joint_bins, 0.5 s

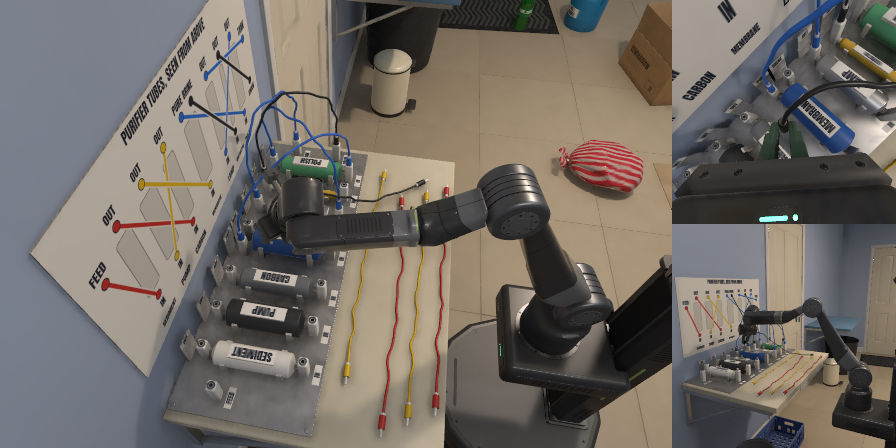R joints -12 42 50 -21 66 60, 769 21 157, 43 -23 -87, -65 -75 -12, 13. Torso joints 325. Base. Camera 517 608 999, 11 -60 -79, -99 -17 0

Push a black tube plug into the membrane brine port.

144 150 128 81 75 113 0 128 128 128 128
